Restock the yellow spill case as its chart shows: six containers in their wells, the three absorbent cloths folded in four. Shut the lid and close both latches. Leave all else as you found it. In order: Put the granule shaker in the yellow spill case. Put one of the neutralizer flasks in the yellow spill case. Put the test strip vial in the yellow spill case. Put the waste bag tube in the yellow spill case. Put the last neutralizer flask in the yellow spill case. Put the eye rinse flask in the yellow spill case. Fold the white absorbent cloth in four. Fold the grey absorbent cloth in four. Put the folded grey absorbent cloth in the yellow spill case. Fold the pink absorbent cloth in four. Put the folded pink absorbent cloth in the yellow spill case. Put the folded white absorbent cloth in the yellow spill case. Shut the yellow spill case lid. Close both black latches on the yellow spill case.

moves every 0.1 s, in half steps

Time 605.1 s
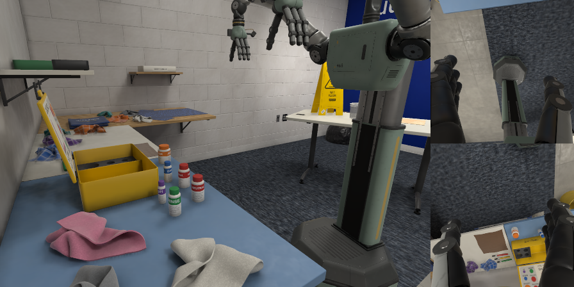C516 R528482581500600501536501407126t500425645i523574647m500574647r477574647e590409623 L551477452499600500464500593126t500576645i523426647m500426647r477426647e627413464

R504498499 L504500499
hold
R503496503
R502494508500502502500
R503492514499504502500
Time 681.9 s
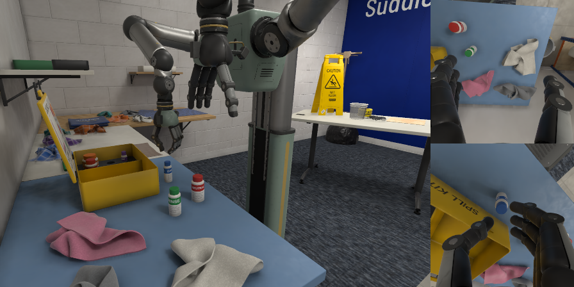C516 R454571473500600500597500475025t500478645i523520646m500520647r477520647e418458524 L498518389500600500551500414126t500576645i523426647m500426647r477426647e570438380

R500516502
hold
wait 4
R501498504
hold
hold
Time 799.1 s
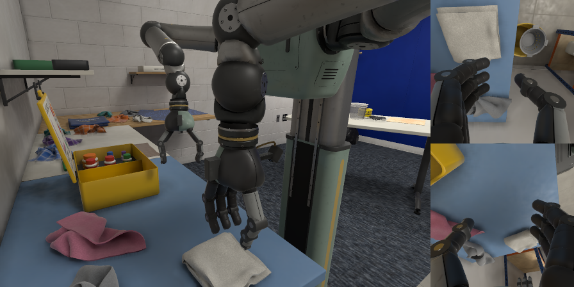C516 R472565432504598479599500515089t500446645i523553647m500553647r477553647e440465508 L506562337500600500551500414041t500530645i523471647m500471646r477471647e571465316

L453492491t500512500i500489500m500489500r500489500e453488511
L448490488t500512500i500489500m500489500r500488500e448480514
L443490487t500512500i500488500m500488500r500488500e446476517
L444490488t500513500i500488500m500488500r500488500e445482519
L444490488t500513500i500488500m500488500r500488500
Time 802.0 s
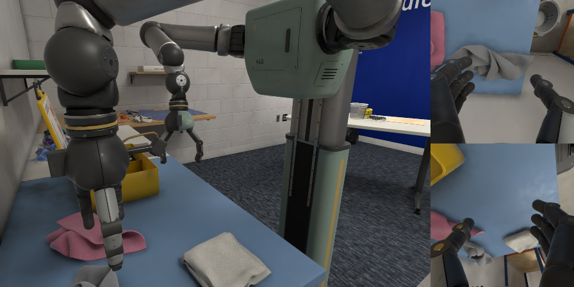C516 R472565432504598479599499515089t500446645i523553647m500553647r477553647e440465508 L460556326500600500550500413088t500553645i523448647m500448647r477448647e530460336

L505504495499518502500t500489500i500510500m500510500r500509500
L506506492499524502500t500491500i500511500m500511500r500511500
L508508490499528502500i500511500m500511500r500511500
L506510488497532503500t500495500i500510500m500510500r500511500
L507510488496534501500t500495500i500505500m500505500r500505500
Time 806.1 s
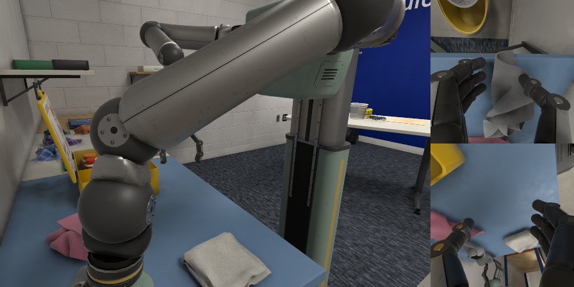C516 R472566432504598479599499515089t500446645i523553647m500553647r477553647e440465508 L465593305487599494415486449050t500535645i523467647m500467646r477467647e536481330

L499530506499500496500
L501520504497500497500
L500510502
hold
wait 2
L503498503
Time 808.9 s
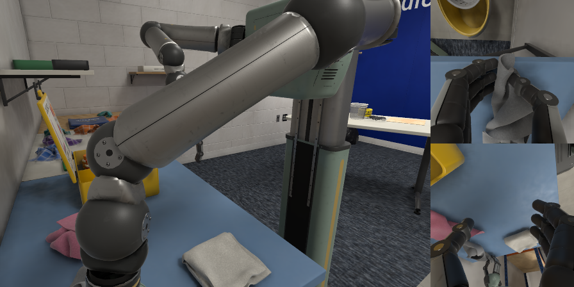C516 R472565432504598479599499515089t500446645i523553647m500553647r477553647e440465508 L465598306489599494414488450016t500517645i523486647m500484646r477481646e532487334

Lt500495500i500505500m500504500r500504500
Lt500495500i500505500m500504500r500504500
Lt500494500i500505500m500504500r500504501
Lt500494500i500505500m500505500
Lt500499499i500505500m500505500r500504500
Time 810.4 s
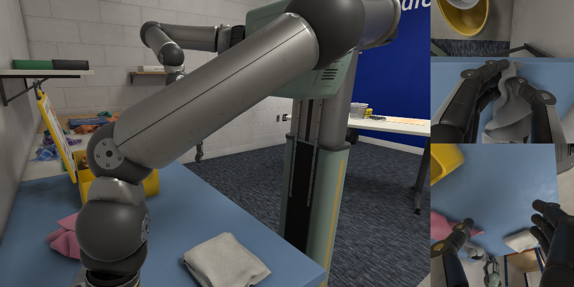C516 R472565432504598479599499515089t500446645i523553647m500553647r477553647e440465508 L464598305489599493415487450004t500514644i523503646m500492647r477499645e532487334

Lt500479490i500510495m500513495r500508496
Li500507496
L505504503
Lm500514494r500504498
Li500502499
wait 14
R500498502t500505500i500497500m500497500r500496500 L505494505
R500496502498500500500t500507500i500494500m500493500r500495500 L504482507
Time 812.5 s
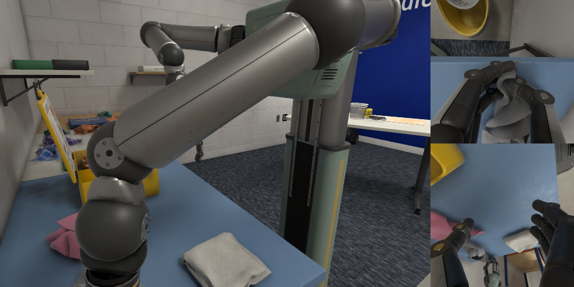C516 R472565433504598479599499515088t500447645i523552647m500552647r477552647e440465508 L465598306489599493415487450002t500511644i523509642m500491647r477503644e532486334

R499494502496498499500t500506500i500495500m500495500r500495500 L502466510
R497494503496498499500t500502500i500495500m500495500r500495500 L501450512
R495494505494498499500i500495500m500495500r500495500 L499440513
R495494505494498499500t500501500r500496500 L497434515502500500500
R495494505494498499500t500502500 L499432515
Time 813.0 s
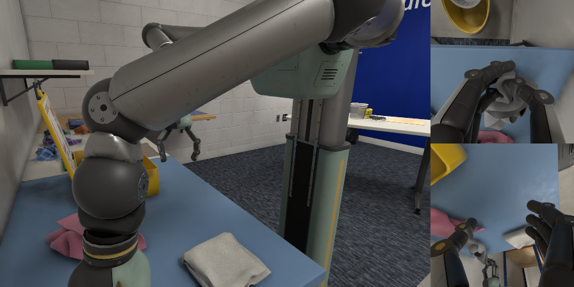C516 R471564433505597475599499517075t500451645i523544647m500544647r477544646e440466514 L464585308489599494415488450002t500510644i523509642m500491647r477503643e535477330

R495494503493498497500t500503500 L500432516
R495494505493498497500t500501500i500499500m500499500r500499500 L500436518
R495492505492498500500t500508500i500495500m500495500r500495500 L501434520
R495492505492498500500t500502500i500499500m500499500r500499500 L502436524501500498500
R493494504493498497500t500504500i500498500m500498500r500498500 L502436526
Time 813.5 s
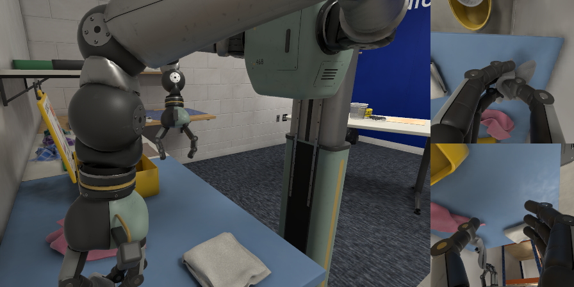C516 R469563434507595469598499519067t500456645i523541647m500541647r477541646e442467522 L464568313490599494415488449002t500510644i523509642m500491647r477503643e539467328

R493494504493498497500t500499500i500502500m500502500r500502500 L501438529
R493494504494498499500 L502438528501500498500
R497492505494498499500 L502438528
R497492505494498499500 L501438529501500498500e496464509
R495494503493498497500 L502438528e494460512
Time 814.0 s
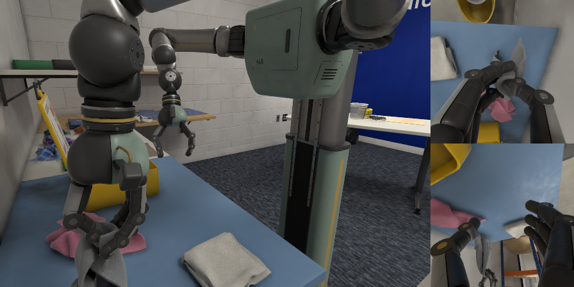C516 R467561434509593463598499521069t500456645i523543647m500542647r477543646e443467528 L464551321491600495414490449002t500510644i523509642m500491647r477503643e541457328

R493494504493498497500 L503438530501500498500e494466512
R495494503492498500500 L503440530e494468512
R495492503492498500500 L502438528501500498500e494456518
R495492505494496499500 L502438528e490454521
R495492505494496499500 L501440531e492458520
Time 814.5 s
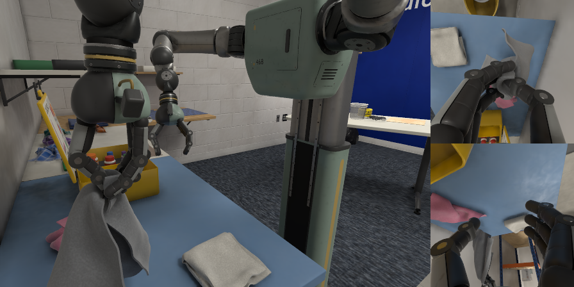C516 R465560435511590458597499523069t500456645i523543647m500542647r477543646e445469535 L464535329493600496414492449002t500510644i523509642m500491647r477503643e541445332

R495494503493498497500 L501440531501500498500e493454524
R495494503493498497500 L503440530e492456527
R495492503494498499500 L502440534501500498500e491454531
R495492503494498499500 L502442536503500495500e489458531
R495492503493498497500 L502442536503500495500e485460534
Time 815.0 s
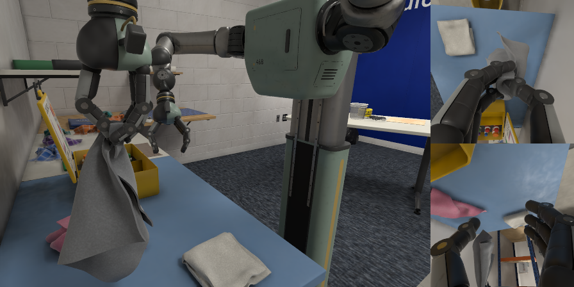C516 R463558436513587453597499525069t500456645i523543647m500542647r477543646e448469540 L464519338496600497414495449002t500510644i523509642m500491647r477503643e540433338

R495494503493498497500 L502446536503500495500e488458538
R495494503494498499500 L503448540503500495500e488462538
R495494503492498500500 L503450547503500495500e489462540
R497494505493498497500 L506462552e492466537
R497494505493498497500 L509472557501500498500e496476526
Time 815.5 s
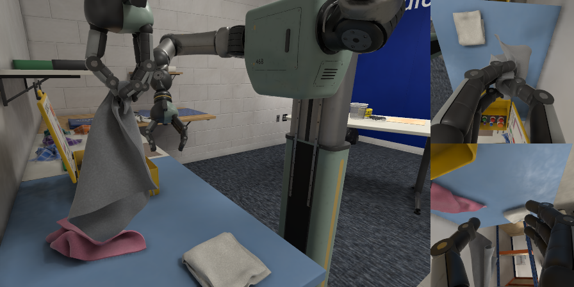C516 R462557437516584447596499527069t500456645i523543647m500542647r477543646e450471545 L464506349500600500414499449002t500510644i523509642m500491647r477503643e539422347

R494492501494498499500 L511484563e495488515
R494492501494498499500 L513494565
R495494503494498499500 L513500565
R497494503494498499500 L513502563e495490514
R497492503494498499500 L515502564e497482521
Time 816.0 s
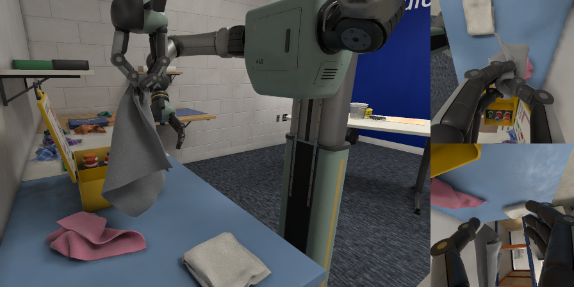C516 R460555437518580443596500529069t500456645i523543647m500542647r477543646e453471550 L467504367500600500414500449002t500510644i523509642m500491647r477503643e539418351

R495492503493498497500 L515502566e494488520
R497494503493498497500 L515502564
R496494501494498499500 L513502563
R496494501494498499500 L511502557
R496494501494498499500 L511502547
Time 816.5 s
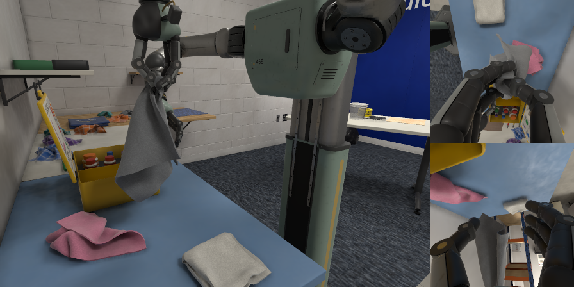C516 R458554438520576438595500531069t500456645i523543647m500542647r477543646e455472553 L469505385500600500414500449002t500510644i523509642m500491647r477503643e537417355

R498494500496498499500 L511500537
L508500527
R502498500498500500500 L507500513
hold
hold
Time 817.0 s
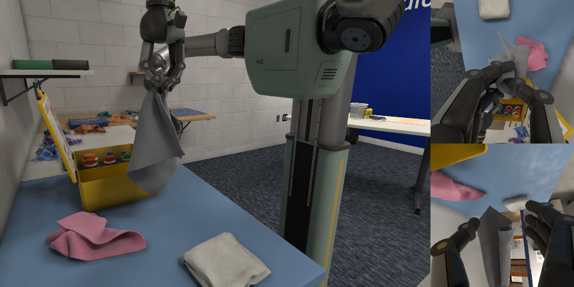C516 R457553438521574436595500532069t500456645i523543647m500542647r477543646e456473554 L471506391501600500414501449002t500510644i523509642m500491647r477503643e536417356

hold
hold
hold
hold
R503498497 L503498497
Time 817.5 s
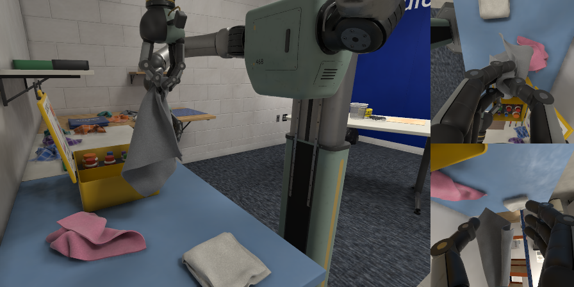C516 R457553438521574436595500532069t500456645i523543647m500542647r477543646e456473554 L471506391501600500414501449002t500510644i523509642m500491647r477503643e536417356

hold
hold
R504498499
hold
hold
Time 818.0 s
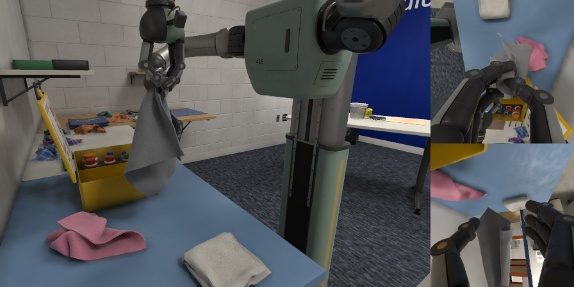C516 R457553438521574436595500532069t500456645i523543647m500542647r477543646e456473554 L471506390501600500414501449002t500510644i523509642m500491647r477503643e536417356

hold
hold
hold
hold
hold
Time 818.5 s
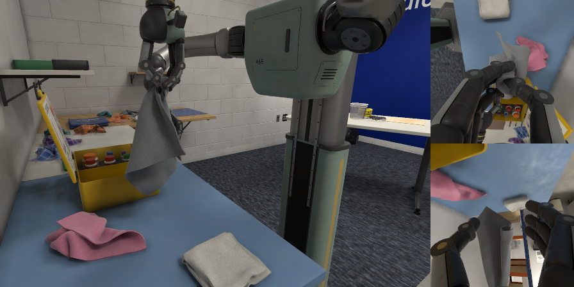C516 R457553438521574436595500532069t500456645i523543647m500542647r477543646e456473554 L471506390501600500414501449002t500510644i523509642m500491647r477503643e536417356

hold
hold
hold
hold
hold
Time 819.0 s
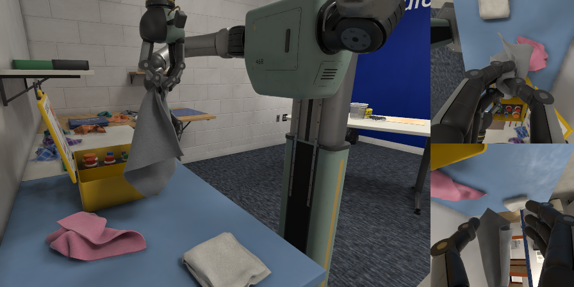C516 R457553438521574436595500532069t500456645i523543647m500542647r477543646e456473554 L471506390501600500414501449002t500510644i523509642m500491647r477503643e536417356

hold
hold
hold
hold
hold
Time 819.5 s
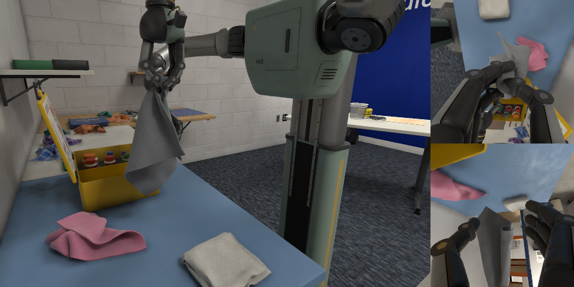C516 R457553438521574436595500532069t500456645i523543647m500542647r477543646e456473554 L471506390501600500414501449002t500510644i523509642m500491647r477503643e536417356

hold
hold
hold
hold
hold
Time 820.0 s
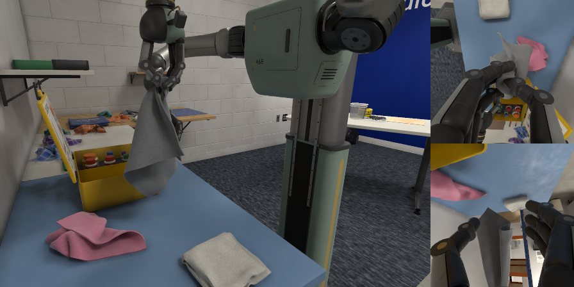C516 R457553438521574436595500532069t500456645i523543647m500542647r477543646e456473554 L471506390501600500414501449002t500510644i523509642m500491647r477503643e536417356

hold
hold
hold
hold
hold
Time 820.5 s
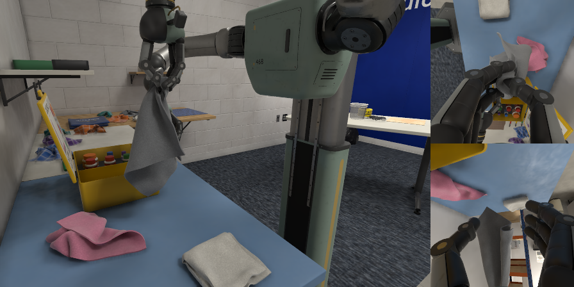C516 R457553438521574436595500532069t500456645i523543647m500542647r477543646e456473554 L471506390501600500414501449002t500510644i523509642m500491647r477503643e536417356

hold
hold
hold
hold
hold
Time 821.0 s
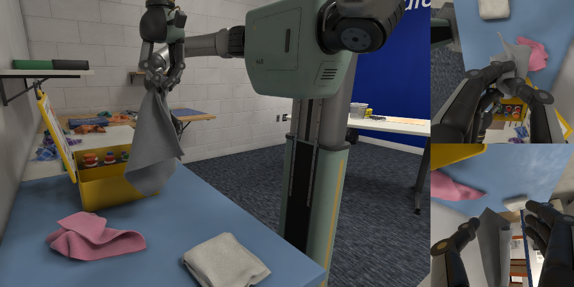C516 R457553438521574436595500532069t500456645i523543647m500542647r477543646e456473554 L471506390501600500414501449002t500510644i523509642m500491647r477503643e536417356

hold
hold
hold
hold
hold
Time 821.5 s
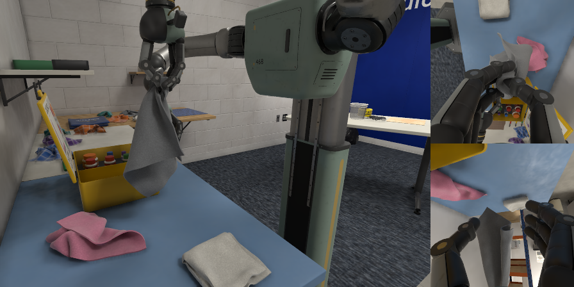C516 R457553438521574436595500532069t500456645i523543647m500542647r477543646e456473554 L471506390501600500414501449002t500510644i523509642m500491647r477503643e536417356

R502496500t500502500i500498500m500498500r500498500 L504498499500494500500
R504494499498500499500t500505500i500495500m500495500r500495500 L504498499500488500500
R503494497 L504500499500480502500
R503492497496500499500t500505500i500495500m500495500r500495500 L502500500500474502500
R503490495493500497500t500505500i500495500m500495500r500495500 L504498499500468500500
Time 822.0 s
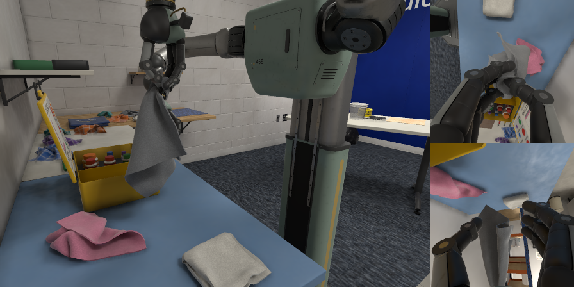C516 R457552438522572434595500532059t500461645i523537647m500537647r477537647e456473554 L471506390500600501424501435002t500510644i523509642m500491647r477503643e536418355

R503490497493500497500t500505500i500495500m500495500r500495500 L504498499498462500500e498494509
R503488497493500497500t500503499i500499500m500499500r500499500 L502498500498460500500e503486514
R505488497493500497500t500510498i500495499m500495499r500495499 L504498501500462500500
R505488495491500498500t500502500i500499500m500499500r500499500 L504498499500462502500
R503490495492500500500t500507499i500495500m500495500r500496500 L503498497500462502500
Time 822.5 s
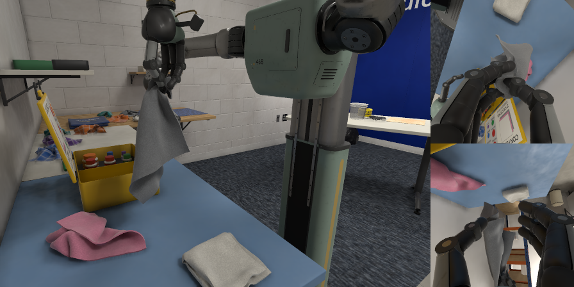C516 R458549437523567430595500532047t500468645i523533646m500532646r477533646e458473557 L471505391500600500452500412001t500509643i523509642m500490648r477503643e536417355

R503490495494500499500t500497500i500501500m500501500r500500501 L503500497500462500500
R503490495493500497500t500497500i500501500m500501500 L502500500500462500500e497496507
R503490497493498497500r500501500 L502498501500462500500e503486514
R503488497493498497500 L504496501500462500500
R503488495493500497500 L506498499500462500500
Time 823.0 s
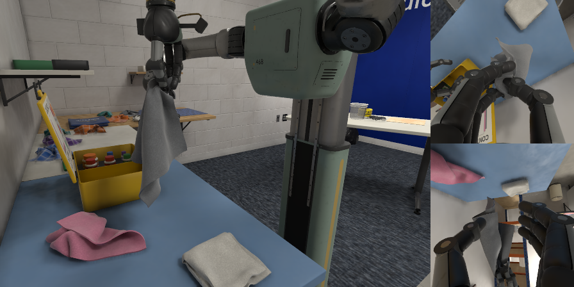C516 R458546436525562426595500532049t500466645i523533647m500533646r477533647e459474558 L471505391500600500486500401001t500509643i523510642m500490648r477503643e536416356

R505490495493500497500 L503498497500462502500
R503490495493500497500 L503500497500462502500
R503488495493500497500 L504500499498462500500e494502501
R503488497493500497500 L504498499498462500500e499490513
R503488497491500498500 L504498501500462500500e502490510
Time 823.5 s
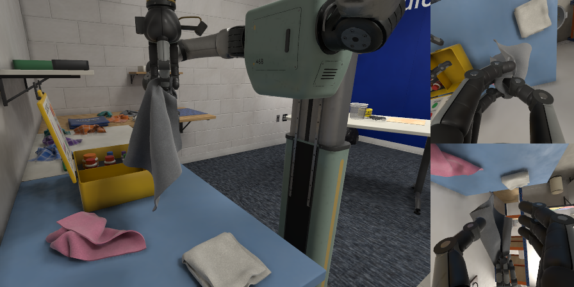C516 R458544434527556422595500532050t500465645i523533647m500533646r477533647e460475559 L471506390500600500523500403001t500509643i523510642m500490648r477503643e536417355

R503490497491500498500 L504498499500462500500
R505490495493500497500 L503498497500462500500
R504490493494500499500 L503500497500462502500
R503488493494500499500 L503500497500462502500e497504497
R503488495493500497500 L504498499500462500500e500492508
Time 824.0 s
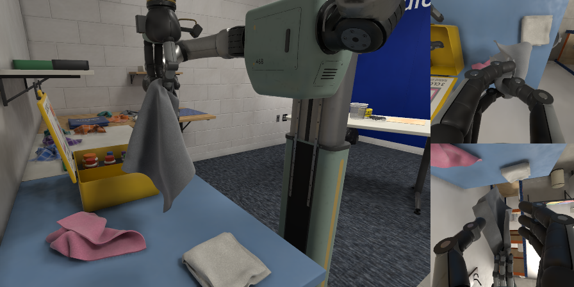C516 R458541433528551418595500532050t500465645i523533647m500533646r477533647e461475560 L471506390500600500556500417001t500508643i523510642m500490648r477503643e536418354

R503490497493500497500 L504496499500462500500e500490510
R504490499493500497500 L504498499500462500500
R503490497493500497500 L504498499500462500500
R504488493493500497500 L503500497500462500500
R504488493491500498500 L505500497500462500500e498504499
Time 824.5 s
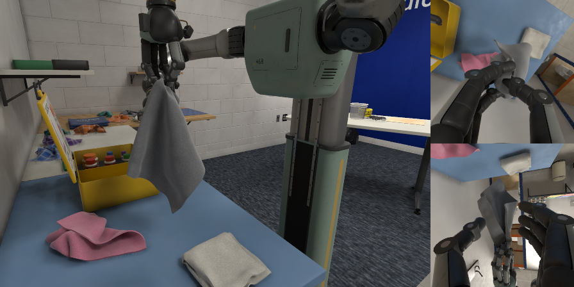C516 R459538432529544415595500532050t500465645i523533647m500533646r477533647e461476561 L471506390500600500582500442001t500508643i523510642m500490648r477503643e536418354

R505490495491500498500 L505498497500462500500e504492507
R503490497493500497500 L506496499500462502500e504490509
R504490499493500497500 L504498499499466502500
R503490497 L503498497500472500500
R503494495496500499500 L503500497500478500500
